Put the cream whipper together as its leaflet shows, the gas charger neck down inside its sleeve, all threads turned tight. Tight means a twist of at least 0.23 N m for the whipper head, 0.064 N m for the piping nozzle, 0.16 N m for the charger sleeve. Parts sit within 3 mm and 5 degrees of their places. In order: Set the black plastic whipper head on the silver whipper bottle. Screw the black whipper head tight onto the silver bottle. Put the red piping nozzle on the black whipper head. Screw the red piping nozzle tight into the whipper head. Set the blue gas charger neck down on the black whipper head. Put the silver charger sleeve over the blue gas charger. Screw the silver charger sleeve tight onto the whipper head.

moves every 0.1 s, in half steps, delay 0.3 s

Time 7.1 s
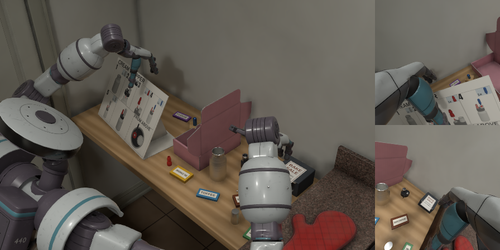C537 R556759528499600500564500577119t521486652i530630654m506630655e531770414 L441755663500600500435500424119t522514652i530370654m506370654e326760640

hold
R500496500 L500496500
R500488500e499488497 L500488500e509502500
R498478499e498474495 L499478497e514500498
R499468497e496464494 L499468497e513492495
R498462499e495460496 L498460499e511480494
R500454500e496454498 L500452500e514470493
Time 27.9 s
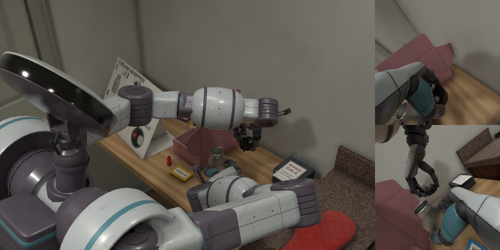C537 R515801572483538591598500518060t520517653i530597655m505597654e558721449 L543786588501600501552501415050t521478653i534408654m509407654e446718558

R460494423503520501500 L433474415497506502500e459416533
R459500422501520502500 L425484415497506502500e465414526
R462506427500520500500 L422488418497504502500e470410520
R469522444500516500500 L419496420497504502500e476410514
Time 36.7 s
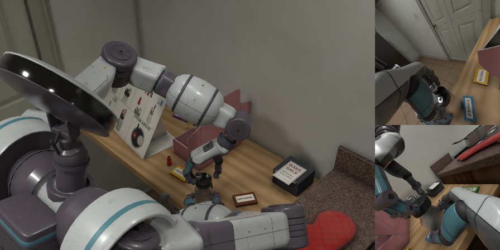C537 R500809542509538592599500490060t520517653i530597655m506597655e552739446 L501784542500600500598500522066t520485653i534399655m509398655e433685569

L501504504496392498500
L499502503498392497500i500501500e404512526
L499500503498392497500e398500524
L499498503498392497500
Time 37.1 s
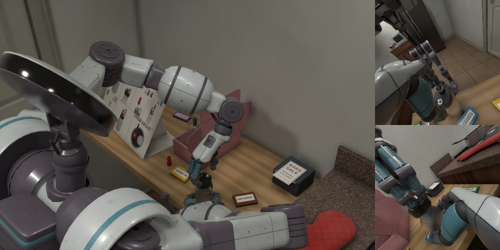C537 R500810542509538592599500490060t521517653i530597655m506597655e552739446 L502783543499600501559500581071t521487653i534396655m509396655e423686573

L497502502498392497500e390492517
L499500503499394496500
L499500503499402496500e413466504
Rt504534493i499477496 L498500501498410494500
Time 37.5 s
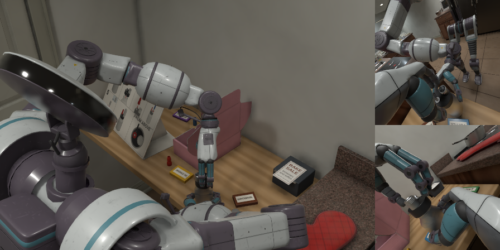C537 R500810542509538592599500490060t521517653i530597655m506597655e552739446 L502783543498600501486499599071t521487653i534397655m509396655e404687578

L498498501498426494500e456444496
L497500499499450496500
L500500500501470497500
L500502500502476499500
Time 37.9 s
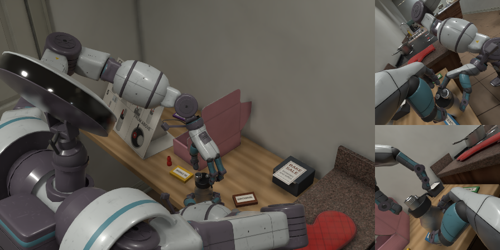C537 R500809542509538592599500490060t521517653i530597655m506597655e552739446 L502782544499600500427499568071t521487653i534397655m509396655e387680579

L498502501500476500500
L500498500500478500500
L500500500502478499500e524442489
L500500500502478499500e539428483
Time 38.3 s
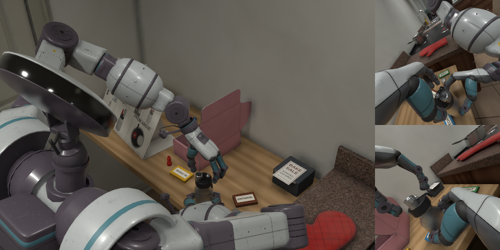C537 R500810542509538592599500490060t521517653i530597655m506597655e552739446 L502783544500600500413499549071t521487653i534397655m509396655e386670578

L500500500502476499500e546426478
L498500501500476500500
L497498499500476500500
L497502499500476500500e467536513
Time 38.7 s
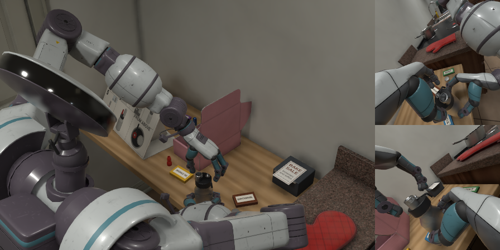C537 R500810542510538592599500490060t521517653i530597655m506597655e552739446 L502783544500600500406500534071t521487653i534397655m509396655e391659575

L498502501500474500500
L499498503500474500500
L501498502502474499500
L502500499501474497500
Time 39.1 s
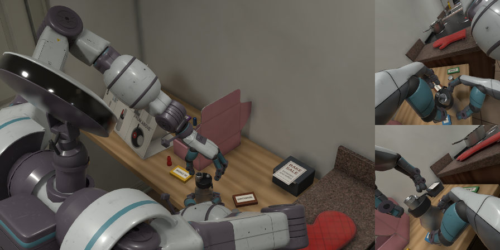C537 R501810541509538592599500490060t521517653i530597655m506597655e552739446 L502783543499600500401500517071t521487653i534397655m509396655e392656574

L499502498501474497500
L497500499502472499500
L499500498500452500500e487550506
L499500498499428498500e506556505
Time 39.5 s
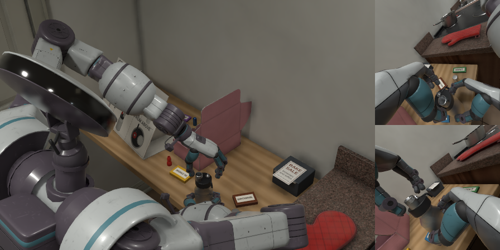C537 R500810541509538592599500490060t521517653i530597655m506597655e552739446 L502783544500600500400500498071t521487653i534397655m509396655e383668577

L501500497501410497500
L501500497503400498500e565546504
L501498494503396501500
L501500494503394501500e611530492
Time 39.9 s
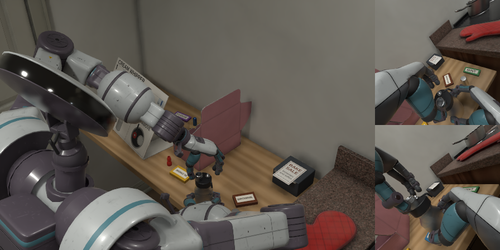C537 R500810542509538592599500490060t521517653i530597655m506597655e552739446 L501782544500600499409499459071t521487653i534397655m509396655e381678578

L501504494503392501500
L501510494503394501500e617540481
L500526493502416503500e594544482
L502544496502458506500e559538487
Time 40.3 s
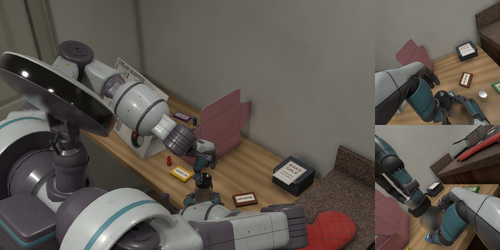C537 R500810542510538592599500490060t521517653i530597655m506597655e552739446 L501782544502600499462499408071t521487653i534397655m509396655e396687578

L499546498501488504500e528526491
L497528499e512512497
hold
hold
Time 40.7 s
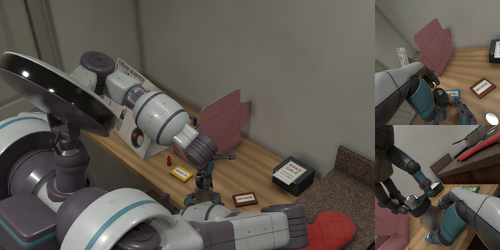C537 R501810542509538592599500490060t522517653i530597655m506597655e552739446 L502788543500600500509500400071t521487653i534397655m509396655e413696575

hold
hold
L500500500500502500500t500498500i500502500m500502500
Lt500494500i500505500m500506500
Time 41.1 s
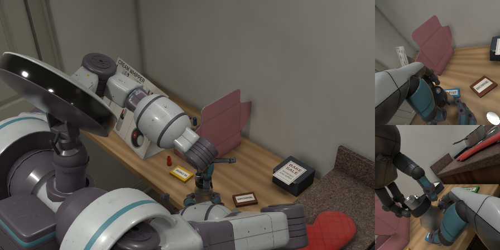C537 R500810541509538592599500490060t521517653i530597655m506597655e552739446 L501790543500600500509500400071t521487653i534397655m509396655e414697575

L499500498500502500500t500491500i500508500m500509500
Lt500489500i500510500m500510499
Lt500490500i500511500m500510499
L500500500500506500500t500503500i500505500m500500499
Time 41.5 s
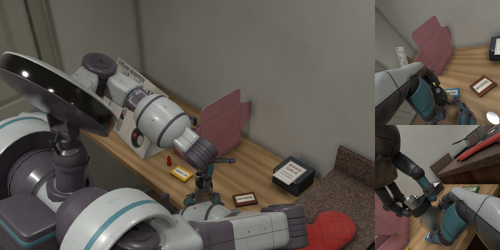C537 R500810542509538592599500490060t521517653i530597655m506597655e552739446 L501790543500600500508500400063t522484653i534400655m509400655e414697575

Rt504534493 L501502502500542500500t500495499i499502499m500503499
L501502502501580502500t501481497i499507499m500508498e435464515
L497500502501600502500t502469493i499512497m500514496
L496500501500606500500t501467492i499514497m500515496e399456515
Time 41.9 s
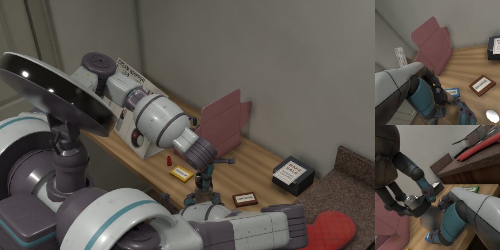C537 R501810541510538592599500490060t522517653i529597655m506597655e552739446 L502790543500600500503500400054t522481653i534408655m509405654e414697575

L497502502497608499500t501467492i498516496m500517495
L499500503497608499500i498516497e405454506
L499500506499604498500e428446501
L498502504499600498500t501466492
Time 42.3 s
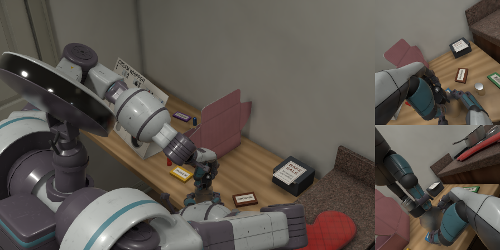C537 R500810542510538592599500490060t522517653i530597655m506597654e552739446 L501791543499600501437500422050t523478653i534409654m509406654e399690578

L499502503497578499500
L501500504497554499500e516438492
L502500506497540499500
L502500506499536498500
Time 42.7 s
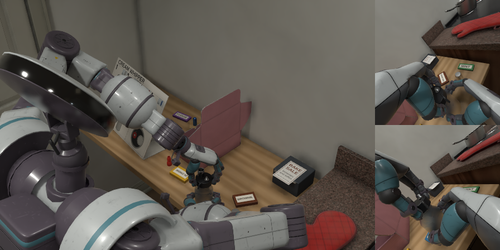C537 R501810542510538592599500490060t522517653i530597655m506597654e552739446 L501791542499600501401499483050t523478653i534410654m509407654e385678579

L501502502500534500500e556428483
L499502503501534502500e560434481
L502502506499528503500e543458485
L502500506498522501500t499466492i498515497e522482493
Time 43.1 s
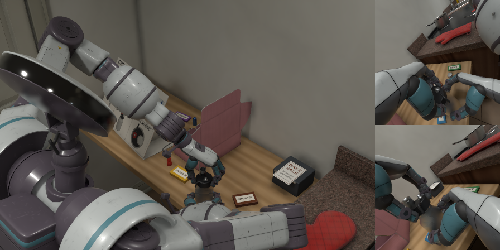C537 R501810542510538592599500489060t523517653i530597655m506597654e552739446 L501790542500600500401500513050t523478653i534410654m509407654e390666577

L502502506500518500500e509500499
L501502502500518500500e496516505
L501502502500518500500e476538511
L501502502500518500500
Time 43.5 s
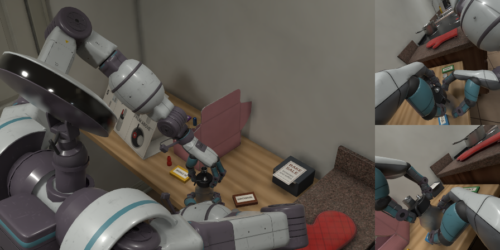C537 R501810542510538592599500489060t523517653i530597655m506597654e552739446 L501790542500600500405500531050t523478653i534410654m509407654e398657574

L501502502500518500500
L499502503500518500500
Rt501534493 L501502502500518500500
L501502502500518500500
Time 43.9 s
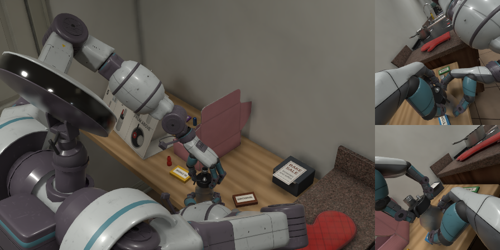C537 R501810542510538592599500489060t523517653i529597655m506597654e552739446 L501790542500600500410500543050t523478653i534410654m509407654e395663576

L502502503500518500500
L502502503500520500500
L501502502498538501500
L501502502498558501500e511564505
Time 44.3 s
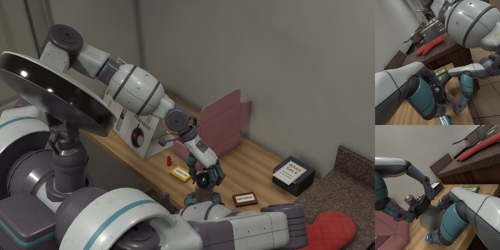C537 R501810542510538592599500489060t523517653i529597655m506597654e552739446 L501790542500600501416500554050t523478653i534410654m509406654e389673578

L501504502498574501500
Rt500534493 L503502501500588500500
L504502502501600502500
L506502501499606503500e602526486
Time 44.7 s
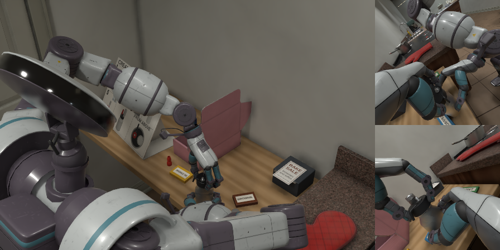C537 R501810542510538592599500489060t523517653i529597655m506597654e552739446 L501790543500600500437500577050t523478653i534410654m509407654e388683579

L504502499501606504500
L504502499502606503500e612500477
L504502499502608503500
L504500499502608503500e602488472
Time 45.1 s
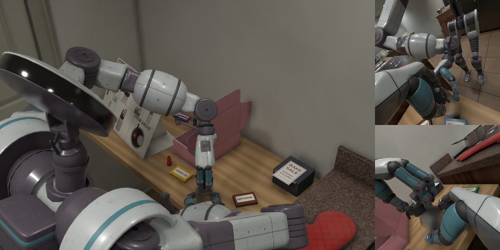C537 R501810542510538592599500489059t523517653i529597655m506597654e552739446 L501790543501600499502501600050t523478653i534410654m509406654e401693578

L504500499502608503500t498467492m499517496
Rt499533493i500476495 L504500499504608502500e580476472
L503500498504608502500
L503500498504608502500e555468477
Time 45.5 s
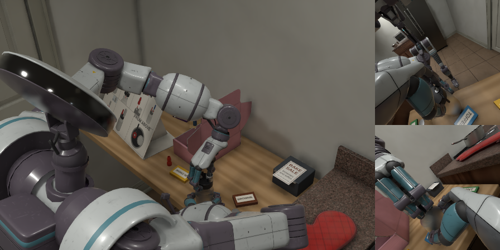C537 R501809541510538592599500489059t523517653i529597655m506597654e552739446 L501791543501600499571500571050t523478653i534409654m509406654e421692573

L503500498504600502500
L503500498504564502500
L503500498503526501500
hold
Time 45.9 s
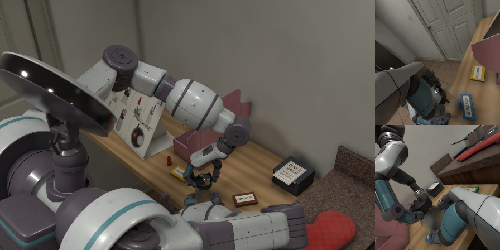C537 R501809541510538592599500489059t521517653i529597655m506597654e552739446 L501791543500600499600500502049t521477653i534409654m508406655e434688569

hold
Lt500475495i499512498m500514497
L502500499501502497500t500492499i500504499m500505499
Lt500501500i500499500m499500500
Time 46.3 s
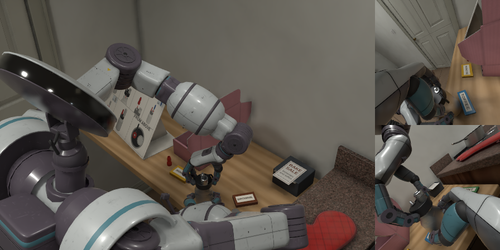C537 R501809541510538592599500489060t521517653i530597655m506597654e552739446 L501791543499600500598501483049t521477653i534409654m508406655e436686567

L502500499m500499500
Rt502534493 Lt499500500
L502496499t499501500i499500500m500499500
L502474499t499503500i499498500m500498500e500480500
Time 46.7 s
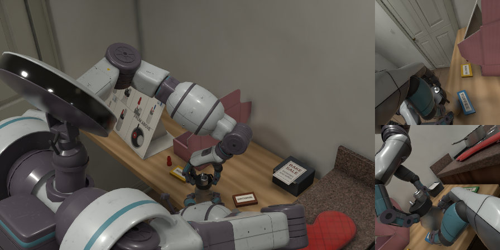C537 R501809541510538592599500489060t521517653i530597655m506597654e552739446 L501791543500600500598500482053t521479653i534408655m508404655e436685567

L502454499500490500500t500506500i499493500m500494500e494470502
L502456499500454500500t500509499i500489499m501490499e485486506
L499476498499414498500t501506500m501493500e475514512
L498496501499394498500t501502500i500497500m500499500e461528517
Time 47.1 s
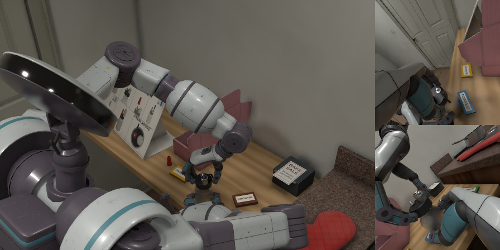C537 R501809542509538592599500490060t521517653i530597655m506597654e552739446 L501788543500600500598500482058t521481653i534404655m508401655e436684568

L499500503497388499500m500503500e447526522
L499502503497388499500
L497504499497388499500e420520528
L497502499498388497500
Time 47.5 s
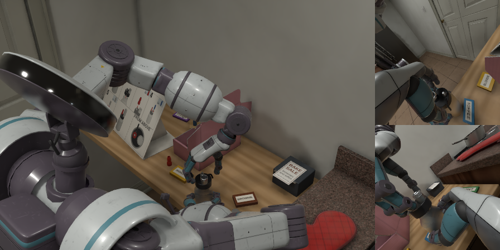C537 R500809542509538592599500490060t521517653i530597655m506597654e552739446 L501783543500600501591499541072t521488653i534396654m509395655e431684570

Rt503534493 L498500501498388497500e397506527
L498502501498388497500
L500502500498390497500e389492518
L499502498499390496500
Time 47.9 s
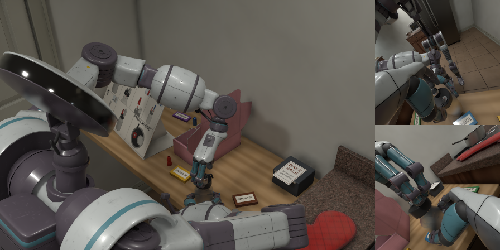C537 R501810541509538592599500490060t521517653i530597655m506597654e552739446 L502783543499600501534499594071t522488653i534396655m509397655e416688575

L500500500499394496500e402470506
L497500499498408494500
L498500501498426494500e448454499
L499504498499434496500
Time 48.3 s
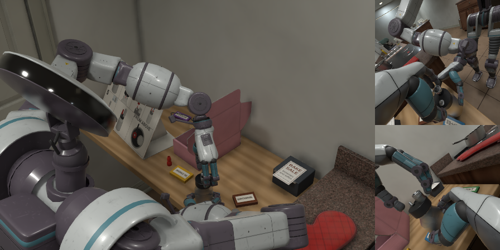C537 R501810542509538592599500490060t521517653i530597655m506597654e552739446 L502783543498600501457498590071t522488653i534396655m509397655e396686578

L503500501501442497500e498428494
Rt504534493 L502498499501456497500
L499500498501468497500e521434488
L498500501501474497500
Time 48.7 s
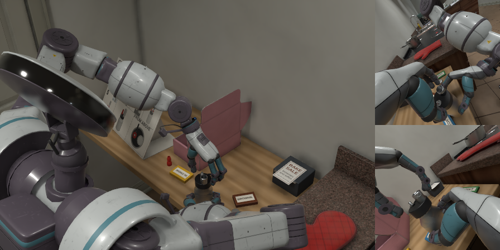C537 R500810542509538592599500490060t521517653i530597655m506597654e552739446 L502784543499600500417499556071t522487653i534396655m509397655e385676578

L498498501502474499500e525448488
L500502500500474500500
L501502497500474500500
L502498499500472500500e462548511
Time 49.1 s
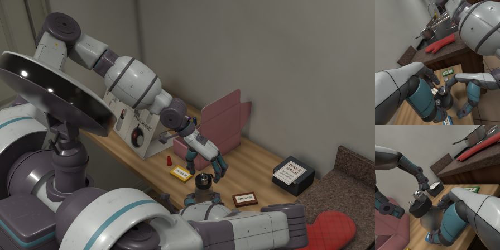C537 R501809542510538592599500490060t521517653i530597655m506597654e552739446 L502783543500600500406500534071t522487653i534396655m509397655e389662576

L497500499500466500500
L498500501502454499500
L499500503502442499500
L501500502501436497500
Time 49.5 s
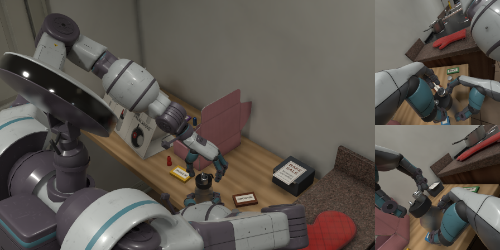C537 R501810541509538592599500490060t522517653i530597655m506596654e552739446 L502784542499600499401499515071t522487653i534396655m509397655e388663576

L503500501501424497500e503564505
L502502499502410499500
L502500496503400498500e570546500
L502500496503394498500
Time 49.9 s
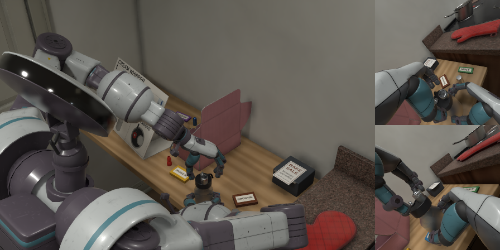C537 R500810542509538592599500490060t522517653i530597655m506596654e552739446 L502783543500600499403499474071t522487653i534396655m509397655e379680579

L502500496503390501500e613536491
L501506497501388502500e625532485
L501502497502390503500e625524481
L499502496502390503500e612534477
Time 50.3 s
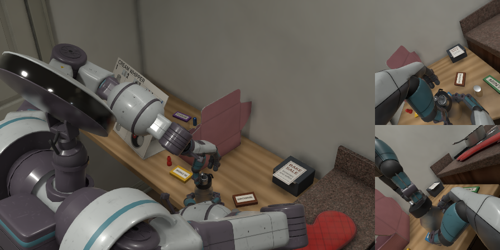C537 R500809542510538592599500490060t521517653i530597655m506596654e552739446 L502783543502600499445500416071t522488653i534396655m509397655e390690579

L499504496501390504500e607512473
L499512496501390504500e610468469
L501524497501418504500e593446470
L502542499501460504500e559474479
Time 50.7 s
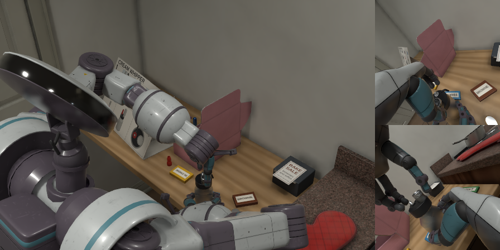C537 R500810542509538592599500490060t522517653i530597655m506596654e552739446 L502784543503600499522499402071t522488653i534396655m509397655e412697576

L499542498e528502491
L496524498
L498504501
hold
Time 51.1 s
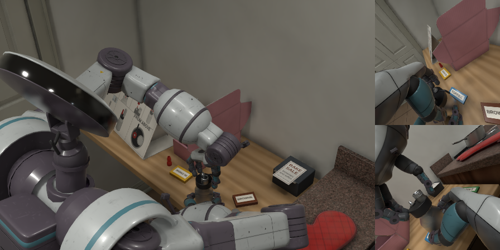C537 R501810541510538592599500490060t522517653i530597655m506596654e552739446 L502790543501600500564500423071t522488653i534396655m509397655e428691571

hold
hold
L497496499t500498500i500502500m500502500
L493494500500502500500t500494500i500506500m500506500
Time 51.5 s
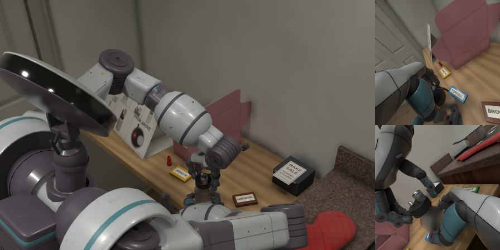C537 R500810542510538592599500490060t522517653i530597655m506596654e552739446 L502792543500600500564500423071t522488653i534396655m509397655e430692570

Lt500491500i500509500m500509500
Lt500489500i500510500m500510500
Lt500490500i500510500m500510500
L500500500500506500500t500497500i500501500m500503499
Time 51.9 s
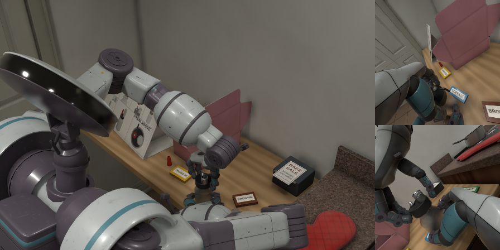C537 R500810542509538592599500490060t522517653i530597655m506596654e552739446 L501791543500600500563500423063t522484653i534401655m509401655e429692571

L500500500500542500500t501484497i499505499m500508497
L500502500500582500500t502471493i499511497m499513495e469460511
L500500500501604502500t502469492i499513497m499515495
L500498500501610502500t501467492i499516497m500519495e435446518
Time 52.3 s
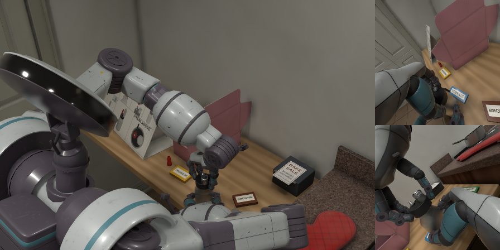C537 R501810541509538592599500490060t522517653i530597655m506596654e552739446 L501791543500600500560500420053t522480654i534407655m509405655e429691571

L500498500500612500500e417450520
L501498502500612500500m500518495e407452520
L498502501500612500500e399460518
L499500503499612498500e398460514
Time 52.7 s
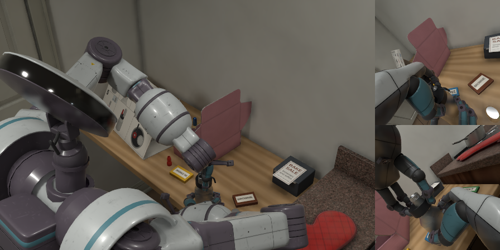C537 R501809542510538592599500490060t522517653i530597655m506596654e552739446 L501791543499600500491500400050t523478653i534408654m509406654e420683574

L499500503499610498500
L499500503499606498500e437452499
L501500504499586498500
L502500503499564498500
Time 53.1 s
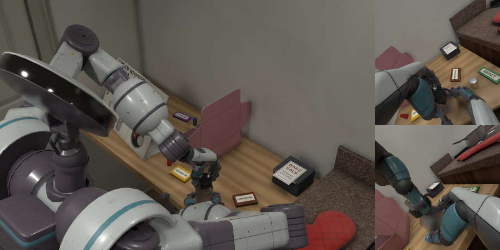C537 R501810542510538592599500489060t522517653i530597655m506596654e552739446 L501791542499600500422499437050t522478653i534409654m509406654e402673577

L503500501497550499500
L502500503497548499500
L501500504500544500500e518472490
L501500504500532500500e503494498
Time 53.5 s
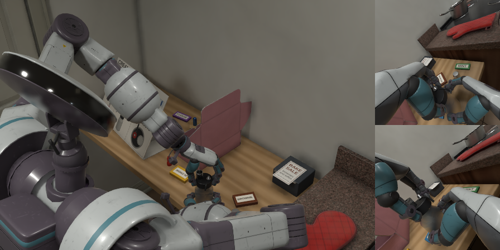C537 R501810542510538592599500489060t522517653i530597655m506596654e552739446 L501791542499600501401499489050t522478653i534409654m509406654e395663576

L501502502499522498500e498504501
L501502502499518498500e503504501
L502500503500518500500e503502501
L501502502498518501500e503502501
